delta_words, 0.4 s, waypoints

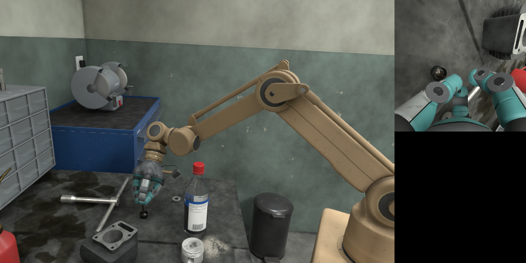R -147 479 741, -16 79 -59, -82 -44 -36, 11, tips 0 -9 118, 21 12 120, -14 8 121. Camera 550, 2 32 95, 100 -5 0

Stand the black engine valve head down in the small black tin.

R right 5 down 1 tipleft 4 close 11t500503498i500500500m502498498
